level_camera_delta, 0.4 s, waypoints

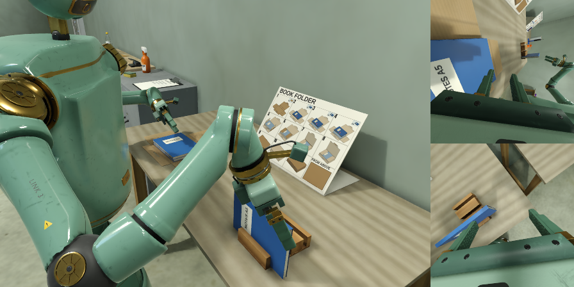R 117 374 444, 43 90 4, 10 0 -99, 110. L -179 479 1173, 56 45 -70, -8 -81 -58, 36. Base. Camera 592, 0 43 90, 100 1 0

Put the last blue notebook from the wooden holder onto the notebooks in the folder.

R500500500 L562490364509514459500
